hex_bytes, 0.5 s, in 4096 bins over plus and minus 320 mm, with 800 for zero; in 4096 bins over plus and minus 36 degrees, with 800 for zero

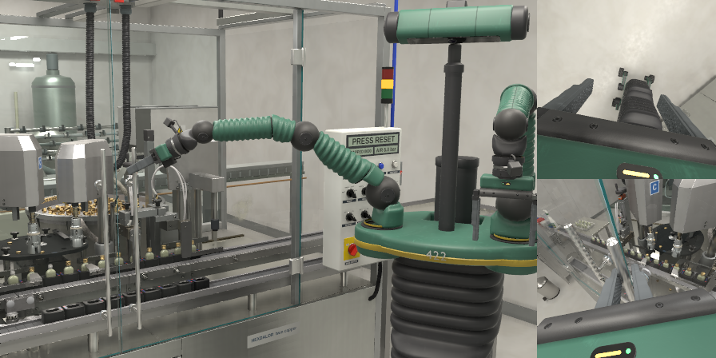R -427 263 1908, -87 47 15, 17 0 99, 19. L 544 346 1373, 0 100 0, -91 0 42, 110. Base. Camera 1693, 0 15 99, 100 0 0

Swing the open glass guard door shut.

79E80175C8026B3803AB383382486880F8D69010008007FE7FE
